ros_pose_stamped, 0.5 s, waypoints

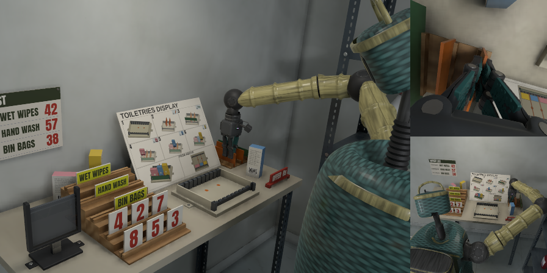R 820 -395 57, 0 0 -100, -8 100 0, 3. Base. Camera -192 776 659, 66 -67 -33, -69 -72 7
pose: {position: {x: 0.8205, y: -0.3954, z: 0.0574}, orientation: {x: -0.039, y: 0.999, z: -0.001, w: 0.000}}
gripper: {position: 0.0031}
base: {forward: 0.0000, left: 0.0000, turn_left: 0.000}

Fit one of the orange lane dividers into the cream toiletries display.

pose: {position: {x: 0.8090, y: -0.3928, z: 0.1946}, orientation: {x: -0.038, y: 0.999, z: -0.001, w: 0.000}}
gripper: {position: 0.0000}
base: {forward: 0.0001, left: 0.0000, turn_left: 0.000}
